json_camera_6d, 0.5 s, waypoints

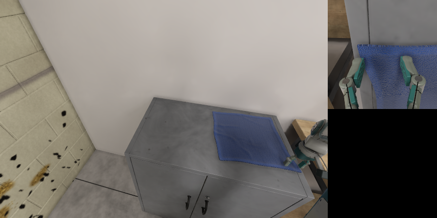R 533 229 607, 0 76 65, -98 -11 13, 45. Base. Camera 612, 0 -76 -65
{"arm": {"position": [0.533, 0.229, 0.607], "rotation": [-0.173, 0.637, -0.751, -0.985, -0.114, 0.131], "gripper": 0.045}, "base": [0.000, 0.000, 0.000]}

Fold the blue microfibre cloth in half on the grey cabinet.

{"arm": {"position": [0.533, 0.240, 0.616], "rotation": [-0.173, 0.638, -0.751, -0.985, -0.113, 0.131], "gripper": 0.045}, "base": [0.000, 0.000, 0.000]}
